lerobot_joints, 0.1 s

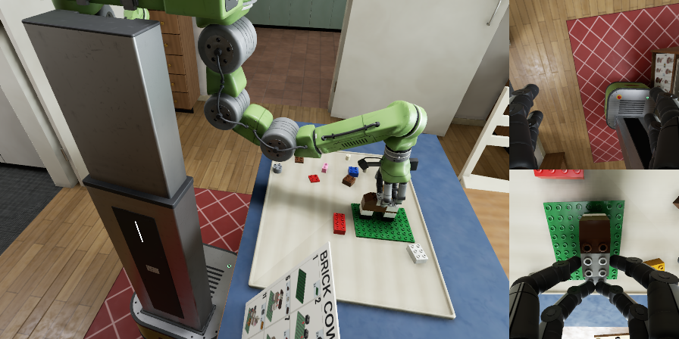R joints 90 -3 56 67 124 144 22, 87 -663 959, 3 -15 -99, 98 20 0, 31, tips 18 -22 145, 18 25 146, -18 8 146, -18 -7 147. L joints 21 -10 90 32 122 145 -169, 490 358 997, 0 0 -100, 0 -100 0, 126, tips 18 74 147, 18 -74 147, -18 -74 147, -18 74 147. Torso joints 739. Base. Camera -614 -493 1580, 72 23 -65, 32 -95 1
{"right_j1.pos": 90.1, "right_j2.pos": -3.4, "right_j3.pos": 55.6, "right_j4.pos": 67.5, "right_j5.pos": 124.4, "right_j6.pos": 144.5, "right_j7.pos": 21.9, "right_grip.pos": 25, "right_thumb_x.pos": 17.8, "right_thumb_y.pos": -21.6, "right_thumb_z.pos": 145.4, "right_index_x.pos": 18.4, "right_index_y.pos": 25.4, "right_index_z.pos": 145.8, "right_middle_x.pos": -18.4, "right_middle_y.pos": 8.5, "right_middle_z.pos": 146.4, "right_ring_x.pos": -18.4, "right_ring_y.pos": -6.9, "right_ring_z.pos": 147.0, "left_j1.pos": 21.5, "left_j2.pos": -10.2, "left_j3.pos": 89.9, "left_j4.pos": 31.6, "left_j5.pos": 122.2, "left_j6.pos": 145.0, "left_j7.pos": -169.3, "left_grip.pos": 100, "left_thumb_x.pos": 18.4, "left_thumb_y.pos": 74.0, "left_thumb_z.pos": 146.6, "left_index_x.pos": 18.4, "left_index_y.pos": -74.1, "left_index_z.pos": 146.5, "left_middle_x.pos": -18.4, "left_middle_y.pos": -74.1, "left_middle_z.pos": 146.5, "left_ring_x.pos": -18.4, "left_ring_y.pos": 74.1, "left_ring_z.pos": 146.5, "t1.pos": 739.5, "forward.pos": 0.0, "left.pos": 0.0, "turn_left.pos": 0.0}

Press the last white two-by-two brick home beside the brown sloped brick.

{"right_j1.pos": 89.7, "right_j2.pos": -3.6, "right_j3.pos": 57.1, "right_j4.pos": 66.9, "right_j5.pos": 123.1, "right_j6.pos": 146.0, "right_j7.pos": 21.3, "right_grip.pos": 44, "right_thumb_x.pos": 17.8, "right_thumb_y.pos": -34.9, "right_thumb_z.pos": 146.0, "right_index_x.pos": 18.4, "right_index_y.pos": 38.6, "right_index_z.pos": 146.4, "right_middle_x.pos": -18.4, "right_middle_y.pos": 28.2, "right_middle_z.pos": 146.4, "right_ring_x.pos": -18.4, "right_ring_y.pos": -27.6, "right_ring_z.pos": 146.5, "left_j1.pos": 21.5, "left_j2.pos": -10.2, "left_j3.pos": 89.8, "left_j4.pos": 31.7, "left_j5.pos": 122.2, "left_j6.pos": 145.0, "left_j7.pos": -169.3, "left_grip.pos": 100, "left_thumb_x.pos": 18.4, "left_thumb_y.pos": 74.0, "left_thumb_z.pos": 146.6, "left_index_x.pos": 18.4, "left_index_y.pos": -74.1, "left_index_z.pos": 146.5, "left_middle_x.pos": -18.4, "left_middle_y.pos": -74.1, "left_middle_z.pos": 146.5, "left_ring_x.pos": -18.4, "left_ring_y.pos": 74.1, "left_ring_z.pos": 146.5, "t1.pos": 739.7, "forward.pos": 0.2, "left.pos": 0.0, "turn_left.pos": 0.0}
